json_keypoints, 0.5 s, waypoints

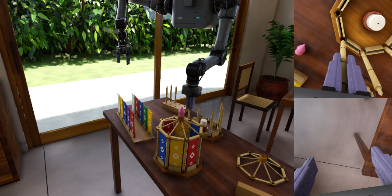R 310 -435 303, 0 0 -100, 0 100 0, 94. L 481 242 165, 1 -1 -100, 0 100 -1, 11. Base. Camera 1378 626 600, -74 -56 -38, -61 79 1
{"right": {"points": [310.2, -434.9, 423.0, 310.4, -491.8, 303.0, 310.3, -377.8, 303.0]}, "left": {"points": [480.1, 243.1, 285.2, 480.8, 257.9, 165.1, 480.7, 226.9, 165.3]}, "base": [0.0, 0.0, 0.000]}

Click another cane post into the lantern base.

{"right": {"points": [310.2, -435.1, 423.0, 310.2, -492.0, 303.0, 310.2, -378.0, 303.1]}, "left": {"points": [477.9, 241.0, 270.7, 478.7, 250.5, 150.7, 478.7, 230.5, 150.8]}}
